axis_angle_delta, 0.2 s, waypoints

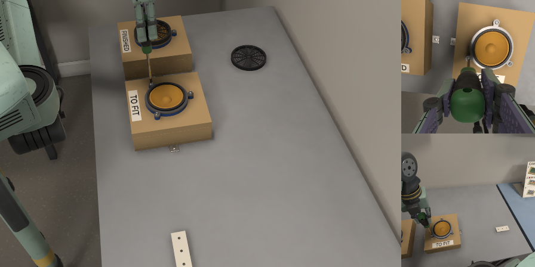R 544 39 262, 0 0 -100, -35 -94 0, 31. Base. Camera 124 -688 873, 40 50 -77, 78 -63 0

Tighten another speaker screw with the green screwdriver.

position: -0.1 0.1 0.0; rotation: 0.00 0.00 1.00 28.5; gripper: 1.8
base: 0.0 0.0 0.0
